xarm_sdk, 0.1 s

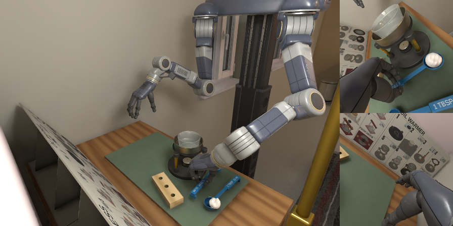R 503 -198 1003, 5 0 -100, 100 0 5, 95, tips 15 -9 124, 21 98 126, 4 103 125, -12 103 122, -28 103 103. L 535 168 870, 1 -1 -100, -11 99 -1, 11, tips 15 -35 124, 23 -61 125, 5 -61 125, -10 -43 56, -22 -42 51. Base. Camera 971 484 1364, -62 -67 -41, -73 68 -2
right.set_servo_cartesian([502.9, -197.9, 1003.1, 177.2, -0.1, 89.9])
right.set_gripper_position(837)
right.move_thumb(15.0, -9.1, 123.9)
right.move_index(20.6, 98.1, 126.5)
right.move_middle(4.4, 102.7, 125.5)
right.move_ring(-12.5, 102.9, 121.9)
right.move_little(-28.0, 102.7, 103.2)
left.set_servo_cartesian([534.6, 167.6, 870.1, -179.7, 0.3, -173.6])
left.set_gripper_position(96)
left.move_thumb(15.2, -35.2, 124.1)
left.move_index(23.0, -61.4, 125.0)
left.move_middle(5.5, -60.6, 125.3)
left.move_ring(-10.5, -43.1, 55.7)
left.move_little(-22.0, -41.7, 50.6)
base.move(0.0, 0.0, 0.0)

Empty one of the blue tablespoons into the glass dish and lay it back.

right.set_servo_cartesian([502.9, -198.0, 1003.1, 177.2, -0.1, 89.9])
right.set_gripper_position(840)
right.move_thumb(15.0, -9.3, 124.2)
right.move_index(20.8, 101.8, 125.4)
right.move_middle(4.5, 102.2, 125.5)
right.move_ring(-12.4, 102.9, 121.8)
right.move_little(-27.8, 103.2, 102.8)
left.set_servo_cartesian([534.8, 167.6, 872.4, -179.6, 0.2, -173.6])
left.set_gripper_position(0)
left.move_thumb(17.1, -57.5, 114.8)
left.move_index(22.0, -50.8, 121.4)
left.move_middle(5.2, -49.3, 120.0)
left.move_ring(-10.7, -43.4, 55.6)
left.move_little(-21.5, -41.7, 50.5)
base.move(0.1, 0.0, 0.0)
